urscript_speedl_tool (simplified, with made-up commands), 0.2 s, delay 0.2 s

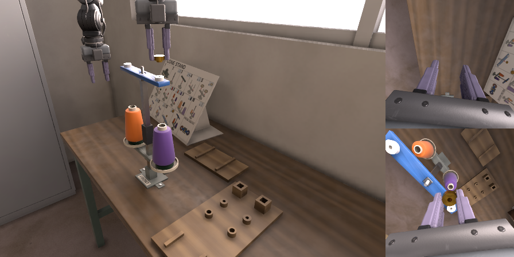R -84 124 643, 0 100 0, 98 0 19, 27. L -359 275 951, 0 100 0, 87 0 50, 42. Base. Camera 528, 0 46 89, 100 -1 0

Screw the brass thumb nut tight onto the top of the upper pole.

right: speedl(in_tool([0.023, -0.046, 0.055, 0.02, -0.02, -0.27]), a=5)
right: rq_move(254)
left: speedl(in_tool([0.000, 0.000, 0.000, 0.00, 0.00, 0.00]), a=5)
left: rq_move(140)
set_base([0.000, 0.000, 0.00])
